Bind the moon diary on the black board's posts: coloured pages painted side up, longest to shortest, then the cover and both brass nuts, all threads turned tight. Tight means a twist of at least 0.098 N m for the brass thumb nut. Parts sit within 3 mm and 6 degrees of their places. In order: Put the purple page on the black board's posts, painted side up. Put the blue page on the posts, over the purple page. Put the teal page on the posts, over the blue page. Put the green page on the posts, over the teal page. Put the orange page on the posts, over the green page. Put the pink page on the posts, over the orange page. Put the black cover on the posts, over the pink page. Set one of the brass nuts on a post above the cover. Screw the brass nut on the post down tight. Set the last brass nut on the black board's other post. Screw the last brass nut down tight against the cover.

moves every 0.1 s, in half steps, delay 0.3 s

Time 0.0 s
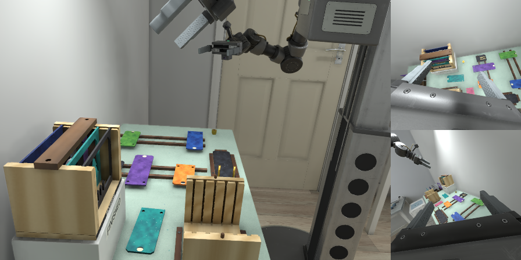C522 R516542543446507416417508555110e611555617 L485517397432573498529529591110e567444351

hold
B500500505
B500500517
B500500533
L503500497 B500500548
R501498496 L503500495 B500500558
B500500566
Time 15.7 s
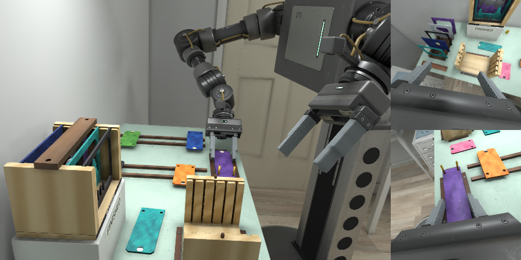C522 R525609460500565424400500500053e493541565 L538553354438573471490529595110e631480345

hold
hold
R500486500 L497504511500508500500
R500464500 L489510531502522500500
R484444510 L481520558504538499500
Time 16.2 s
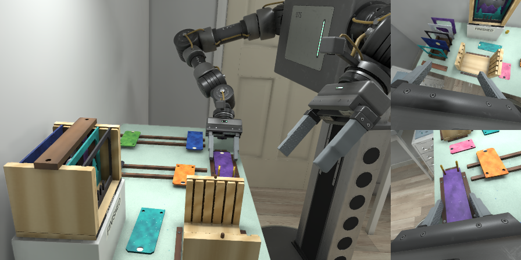C522 R525609460499565424400500501063e493540565 L538553354438573471490529595110e631480345

R458434529 L474530580505556497500
R427442549e491422564 L468536598507568496460
R408466562e499434582 L463536604507572496460
R397482568e511456586 L464538607505572495460
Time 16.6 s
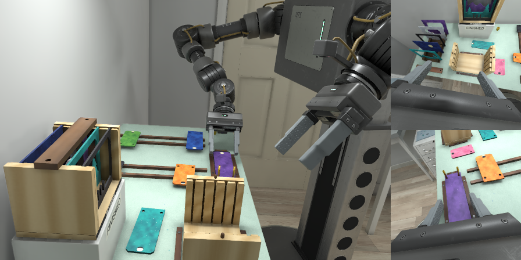C522 R522601462499565424400500501063e490531568 L535556362434574485509527596110e632487343

R393486569e516464581 L465538611504570493464
R393486569e517466572 L468536613502562491500
R393486569e519468561 L471532616500556490500e353644515
R396486571498500500500e516474550 L474526620497548488500e348574525
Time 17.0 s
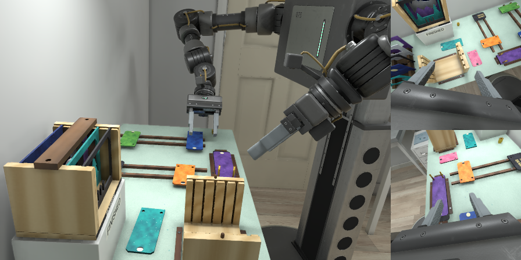C522 R503594475499565424400500501063e492519585 L528564384439576522557522579081e621512338

R396488571 L476522623495540487500e348522529
R398488570 L481518624490534486500e343498538
R401488565 L484516621488528486500e343474548
R417490555 L484516621489524488500e348460562
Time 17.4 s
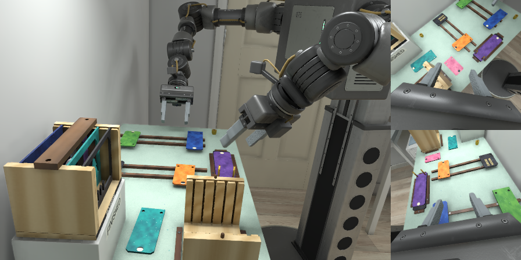C522 R480591489499564423400500501063e495514596 L521571409458580542584517551067e590532342

R440494541500500500500 L484520619489522490500e359448571
R465496525 L482526620491522490500e370450583
R486498510 L479534616493522489500e384456590
L476542613496520491500e400478596
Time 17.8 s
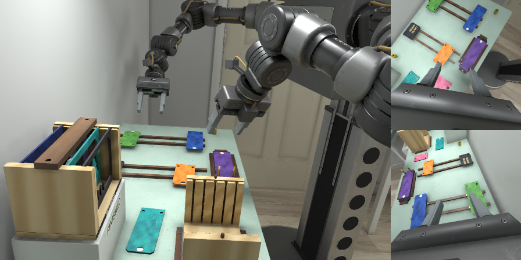C522 R461588502499564423400500501063e497511599 L517575435475587543594512531067e557524355

L473548609498518492500e415512601
L470552606501518494500e433534597
L470558606502518493500
L470560604502516493500
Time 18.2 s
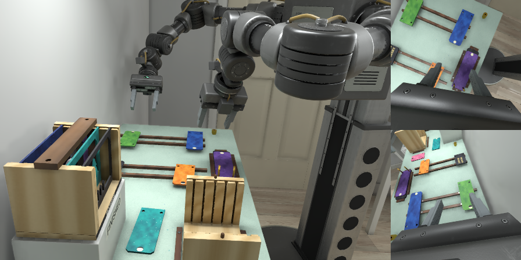C522 R458588504499564423400500501063e496511599 L512582460488590541599506516067e534520375

L472562597501514494500
L478556577501512496500
R500500500 L486546551501508498500e490542554
L494532526
